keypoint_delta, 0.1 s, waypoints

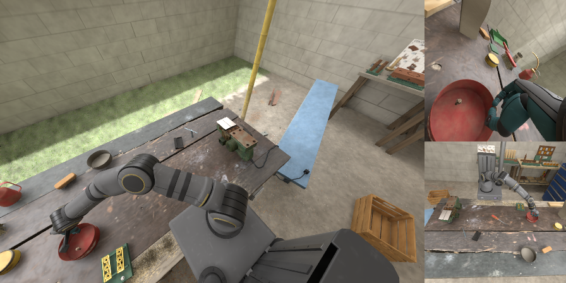R -566 683 70, -2 100 -3, -100 -2 -3, 1, tips 14 28 91, 15 46 92, 6 37 57. Base. Head -38 52. Camera 1560, 0 78 62, 100 0 0

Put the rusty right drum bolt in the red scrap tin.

R499510500498500500506500500t501501498i501497498m500500501 B500500500 E500500
